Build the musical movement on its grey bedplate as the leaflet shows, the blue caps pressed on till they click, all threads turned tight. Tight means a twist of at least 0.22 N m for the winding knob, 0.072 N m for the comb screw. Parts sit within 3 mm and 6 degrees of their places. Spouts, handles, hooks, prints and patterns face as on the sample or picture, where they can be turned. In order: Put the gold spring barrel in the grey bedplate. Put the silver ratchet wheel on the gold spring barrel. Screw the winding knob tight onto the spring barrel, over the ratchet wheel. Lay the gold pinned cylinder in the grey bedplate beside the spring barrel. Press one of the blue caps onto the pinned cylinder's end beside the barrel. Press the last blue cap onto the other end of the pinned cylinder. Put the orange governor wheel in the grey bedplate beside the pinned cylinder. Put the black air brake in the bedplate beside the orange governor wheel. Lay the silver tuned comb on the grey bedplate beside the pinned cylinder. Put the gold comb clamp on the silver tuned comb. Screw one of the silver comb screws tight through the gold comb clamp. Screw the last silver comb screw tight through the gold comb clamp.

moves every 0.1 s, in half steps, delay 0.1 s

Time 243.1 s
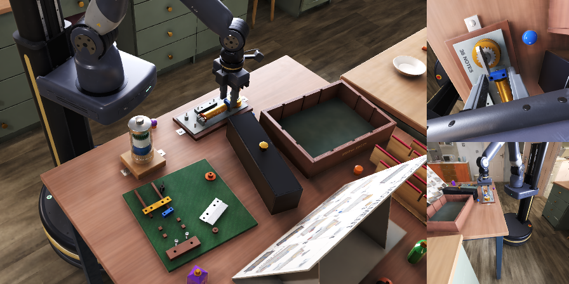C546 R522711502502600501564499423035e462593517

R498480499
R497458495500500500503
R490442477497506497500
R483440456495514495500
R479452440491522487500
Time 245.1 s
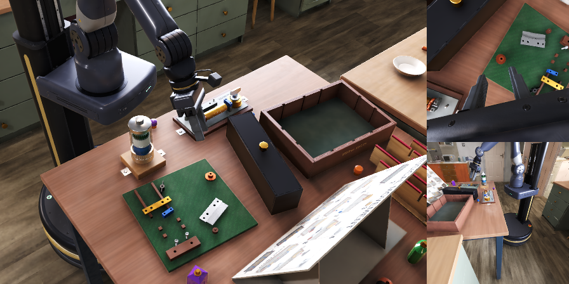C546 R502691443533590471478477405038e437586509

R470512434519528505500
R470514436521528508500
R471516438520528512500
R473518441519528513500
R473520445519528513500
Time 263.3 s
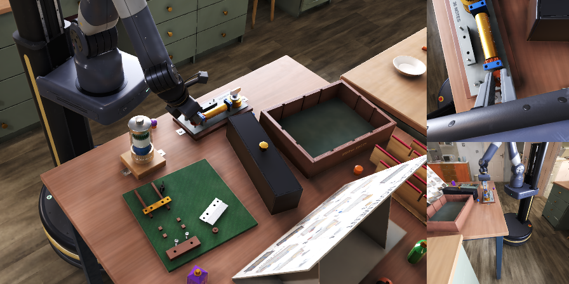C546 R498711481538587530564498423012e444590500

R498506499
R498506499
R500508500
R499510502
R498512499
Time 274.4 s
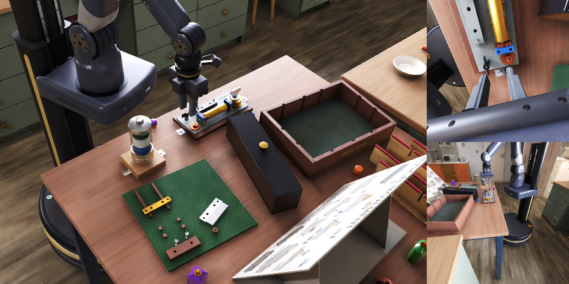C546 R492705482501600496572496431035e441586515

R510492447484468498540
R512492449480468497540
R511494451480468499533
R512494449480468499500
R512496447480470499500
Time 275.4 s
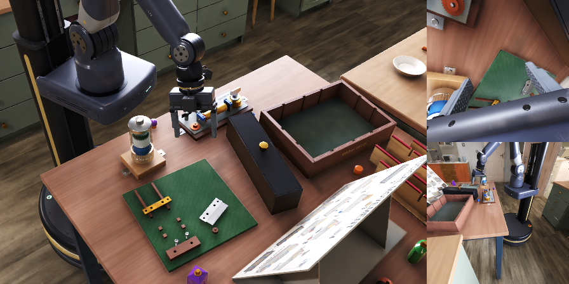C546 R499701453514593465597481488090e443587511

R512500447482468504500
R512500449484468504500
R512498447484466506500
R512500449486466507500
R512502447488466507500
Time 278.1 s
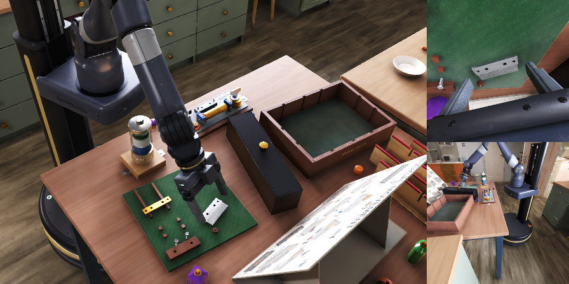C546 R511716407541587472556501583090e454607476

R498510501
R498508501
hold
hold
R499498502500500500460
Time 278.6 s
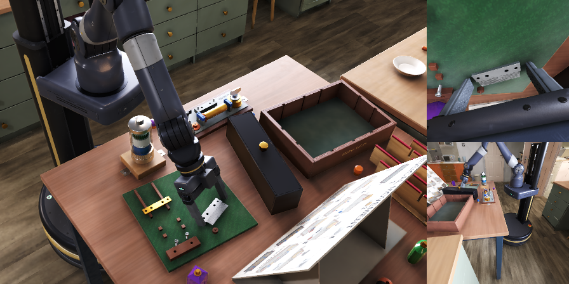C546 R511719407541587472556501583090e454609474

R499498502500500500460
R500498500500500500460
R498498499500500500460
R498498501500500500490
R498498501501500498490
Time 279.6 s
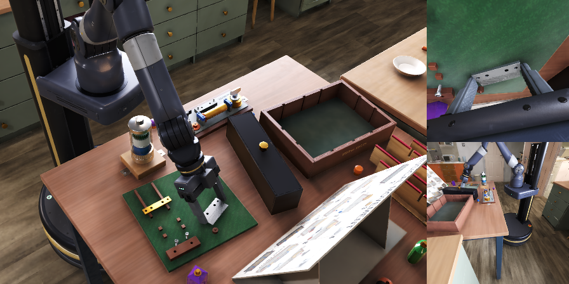C546 R511719407541587472555501583075e454609474

hold
R498476499
R499452504
R497430520500502500500
R497424543500504500500
R494430569500506500500
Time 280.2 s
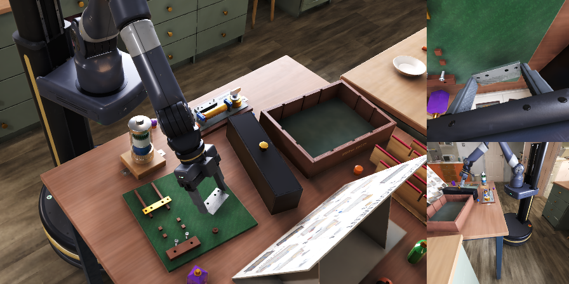C546 R511708410541587472556500583075e452604479

R492444589500508500500
R492458599500510500500
R493468604502510501500
R493478604502508501500
R492484606502508501500
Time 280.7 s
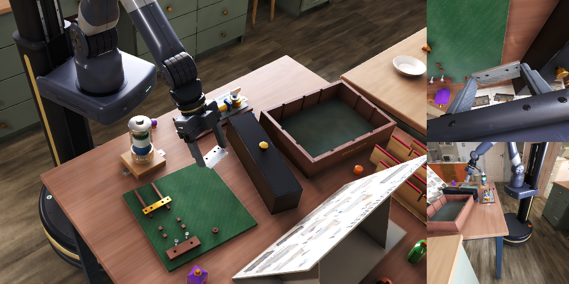C546 R509695435538587469563500578075e445591500

R492490608500510500500
R492494608500510500500
R494498606502510501500
R494504606502510501500
R492510606502510501500
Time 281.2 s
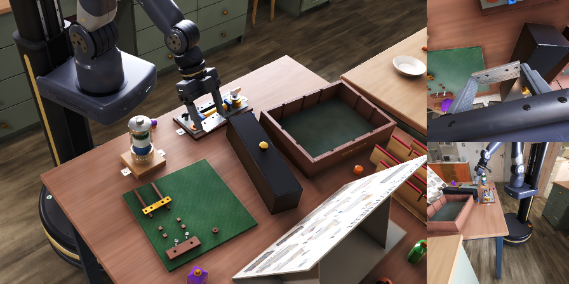C546 R508694465535587466570500572075e437585517

R493514604501510498500
R493522604501510498500
R494530600502510501500
R494540585502508501500
R496546567
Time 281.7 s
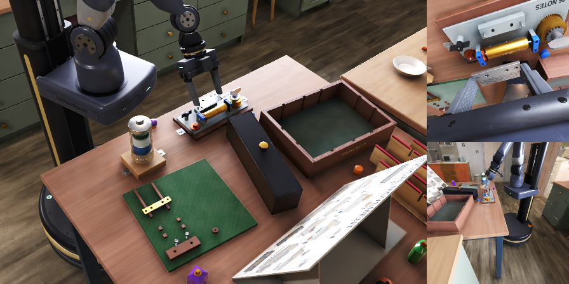C546 R506700493533587463575500566075e434583525

R497542541502504499500
R497534518
R498520506
R499510504500500500500
hold
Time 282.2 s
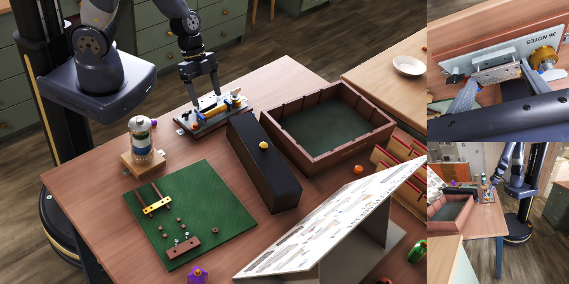C546 R506709501532587463577498564075e443585526

R498500499
R499500498
hold
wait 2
R500502500501500502500
R500504500
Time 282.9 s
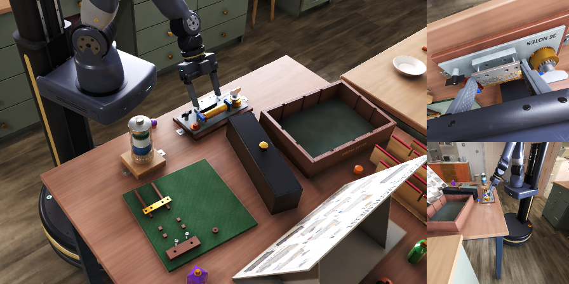C546 R506709501532587463577499564075e444586526

R501504498
R499504498
R498504499
R498506499
R500508500
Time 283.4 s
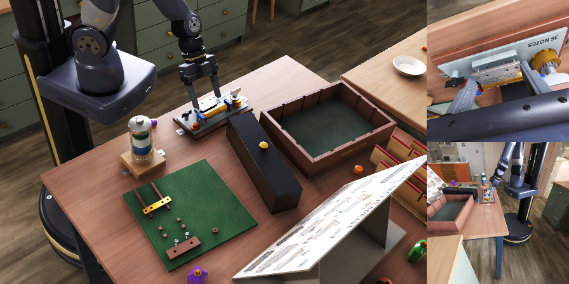C546 R506711501531588464577499564075e445586526

R500510500502500501500
R500510500
R498510499
R498506499
hold
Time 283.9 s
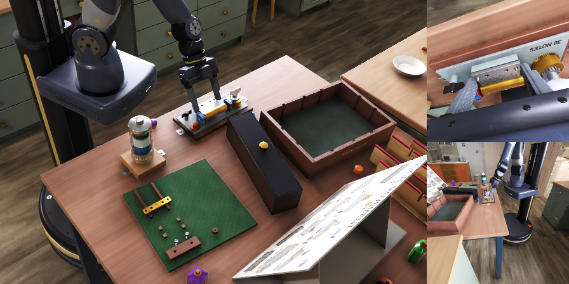C546 R506713501531588465577499564075e449587526

hold
R498500499500500500510
R498500499500500500506
hold
hold
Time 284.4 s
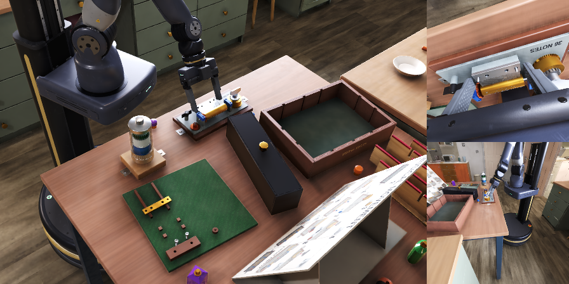C546 R506714501531588464577499564082e449587526

R501496498
R501478498
R503454495500500500460
R515438481500494500460
R533432463500486500460
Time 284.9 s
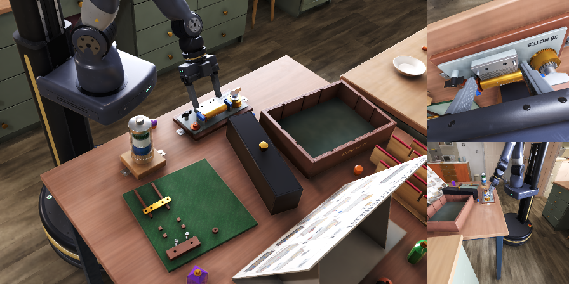C546 R507709501531588464577499564072e444585526

R549436443500476500467
R554446430499468498500
R557454420497462497500
R552462415494460498500
R545468409492462498500
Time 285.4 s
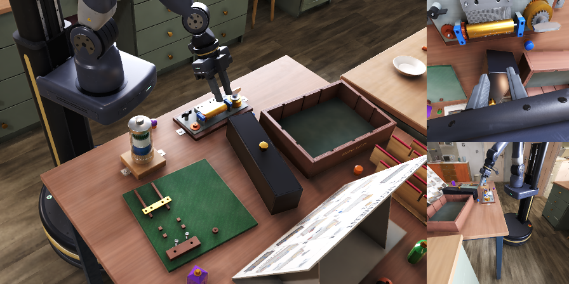C546 R519693485539587471560499580030e437584522

R536474404492462500500
R527478400493462502500
R515484398493462502500
R500488394493462504500
R485494396494462507500
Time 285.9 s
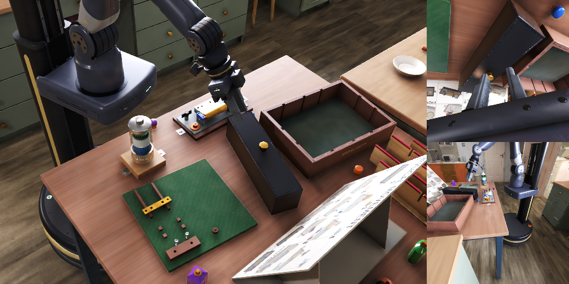C546 R528686461546586480532505595030e444588510

R469500400495462509500
R455506405495462509500
R442512416497464512500
R431518425499466512500
R423522434500466515500
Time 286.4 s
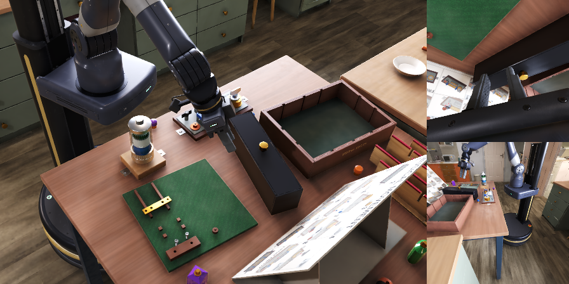C546 R518687431543590494493510599030e447594493

R417526440500464515500
R414532450500464515500
R410536457500466515500
R410542463503466513500
R411550468503466513500
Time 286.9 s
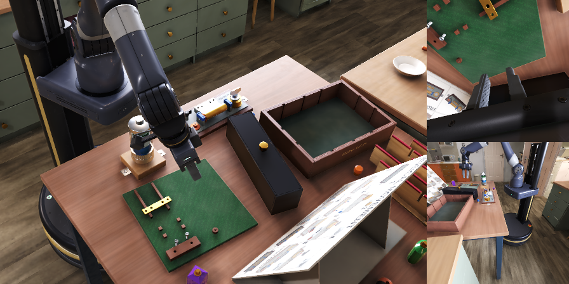C546 R496695416531595507460506591030e444601479

R426556476500474508500
R440558484498484506500
R463548492499492504500
R482538497
R494522500
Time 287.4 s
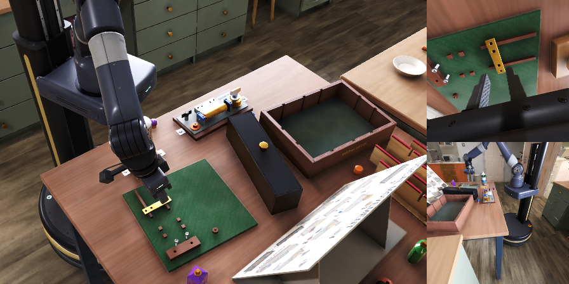C546 R477709409521597514441501581030e441608469

R498510501
hold
R499500502
hold
hold
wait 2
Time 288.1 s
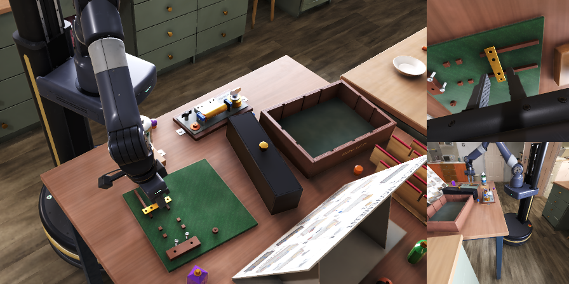C546 R477713409521597514441501581030e441609468

hold
R499498502
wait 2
R498506501
R498512501
R499516502
R500514500
R499512502
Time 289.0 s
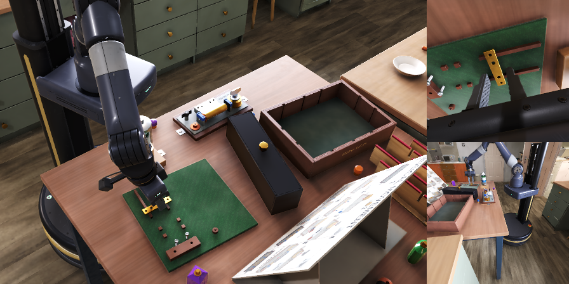C546 R477716409521597514441501581030e442610467

R498508501
R499504502
hold
R499500502501500498470
hold
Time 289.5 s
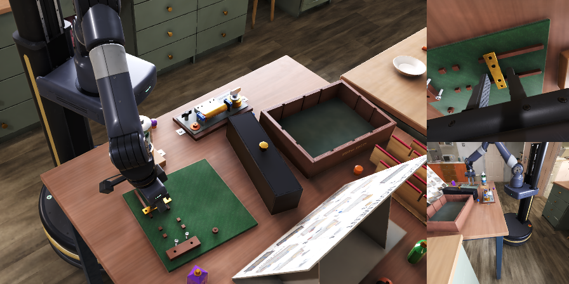C546 R477717409521597514441501581030e442611466

hold
R500498500
hold
hold
R499498502
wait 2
R499476502
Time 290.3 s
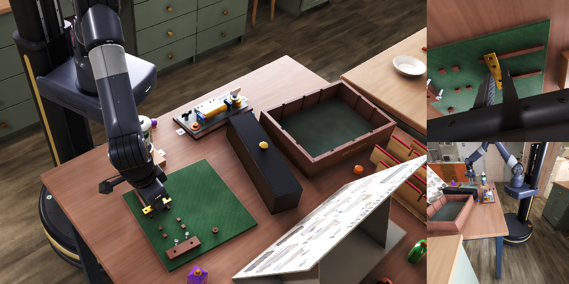C546 R477717409522597514441501581015e442611466

R501450502
R509426511497498497500
R520416524491498494500
R536416543485500486500
R551424557481500478500
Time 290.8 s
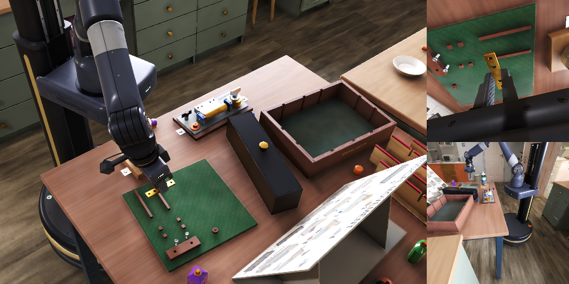C546 R479703412524597511441505580015e440603474

R555438571480498476500
R555450579480498476500
R555460587479498478500
R550470592482498481500
R544478597489498487500
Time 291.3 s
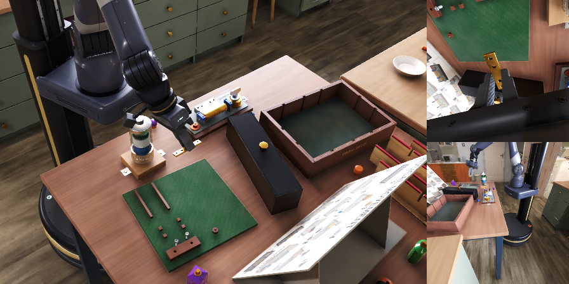C546 R495687434545589491444535575015e436589498

R539486600494498492500
R534494604498498499500
R527502607505496505500
R521510607511496511500
R514516609516498517500
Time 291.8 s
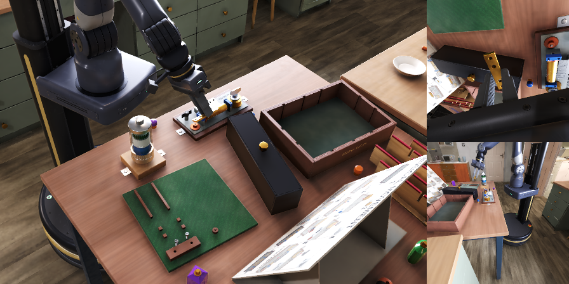C546 R505685462547588490444538573015e431584516

R508524608520498520500
R502532608523498523500
R496546607524498525500
R492554599522498525500
R491562578518498517500
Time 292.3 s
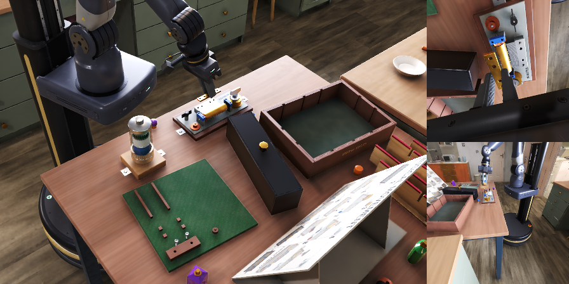C546 R507694492528596508438512577015e434584520

R491566558511498511500
R494556531507500506500
R496538514
R497522503
R498510501
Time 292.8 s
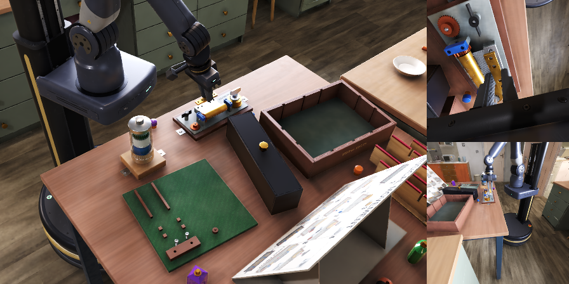C546 R506709503521597516437501577015e445587517

R498504499
hold
hold
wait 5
R501502498
R501504498
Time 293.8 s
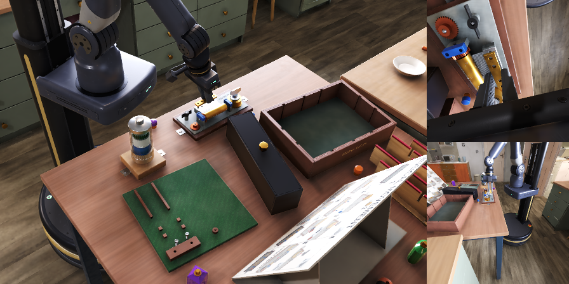C546 R506710503521597516437501577015e446587516

R501504498
R498504499
R498504499
R498506499
R498508499
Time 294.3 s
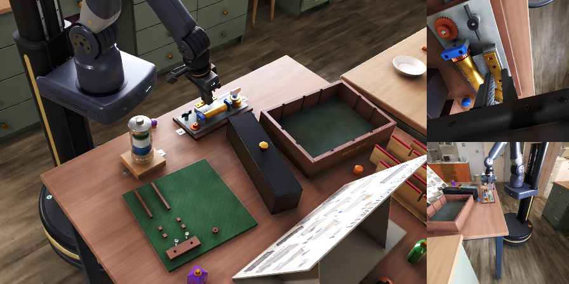C546 R506711503521597516437501577015e447587516

R498510499
hold
hold
hold
R500500500500500500510
R500500500500500500507
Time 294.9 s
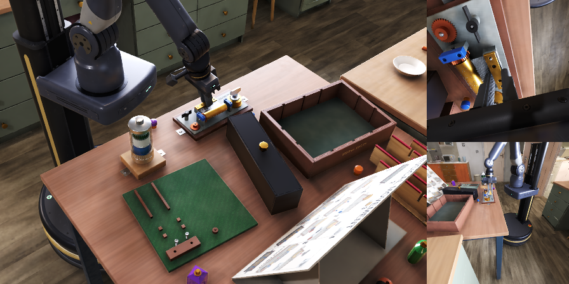C546 R506713503521597516437501577015e448588515

hold
hold
R498494499
R499476498
R498454491501498498496
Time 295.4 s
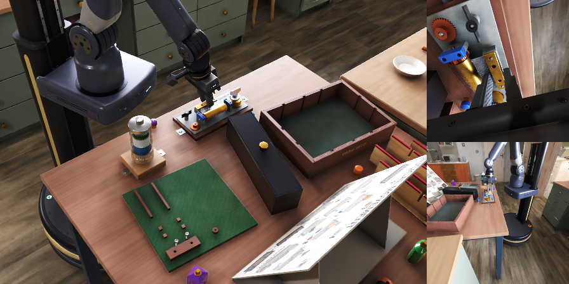C546 R506712503521597516437501577022e448588515

R496438470497496497500
R494432445491492495500
R492442421481488493500
R490456406474484489500
R490466398469484485500
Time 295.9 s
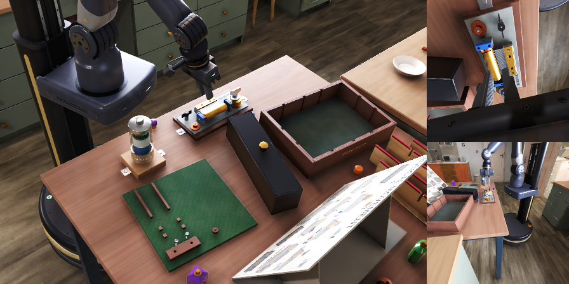C546 R505697491524597510432509573018e437584518

R491472394469484485500
R490478390468484487500
R491484388468484489500
R490488385471486492500
R490492385476486498500
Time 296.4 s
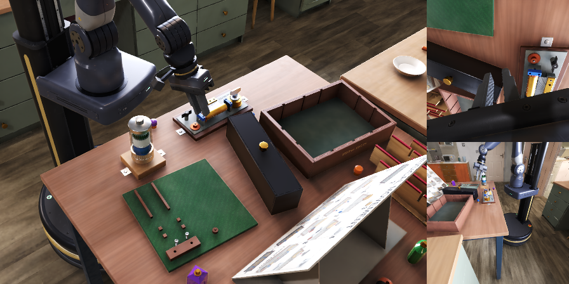C546 R502690462535593487425537555018e433584516

R488496385481486503500
R487500387484486506500
R485504388491486512500
R484508392497486518500
R482514391503484521500
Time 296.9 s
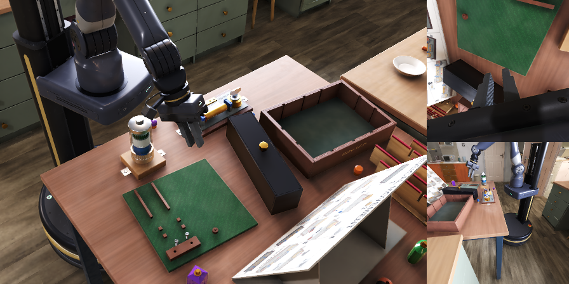C546 R498689431534591477417541538018e438588502

R481518395508484525500
R480522397512484526500
R480528397515484529500
R482536400515482527500
R484542407515484523500
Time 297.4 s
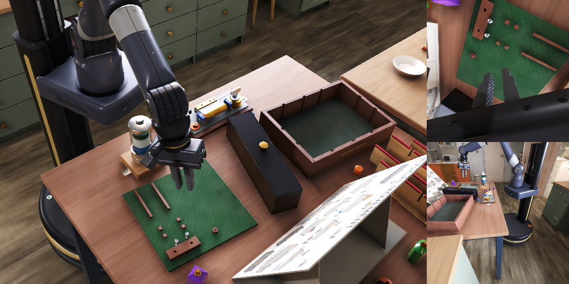C546 R493695402514599490405516526018e448604477

R488550422510488517500
R489554441504490509500
R495546465
R498534485
R499518496498500499500
